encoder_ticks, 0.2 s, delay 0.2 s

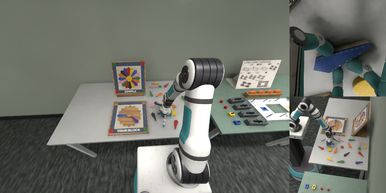R joints 3 30 126 -1 24 83, 475 -25 4, 1 -1 -100, 7 -100 1, 30, tips 0 -24 133, 112 -37 130, 13 18 132, -14 19 133, -112 -37 130. Torso joints 654. Base. Camera 20 182 797, 66 -4 -75, -5 -100 0
2086,2387,3477,2037,2323,2994,30,0,-24,133,112,-37,130,13,18,132,-14,19,133,-112,-37,130,654,0,0,2048

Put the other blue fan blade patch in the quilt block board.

2085,2371,3481,2038,2336,2995,27,0,-22,131,105,-34,136,13,17,131,-13,18,132,-108,-35,134,654,0,0,2048
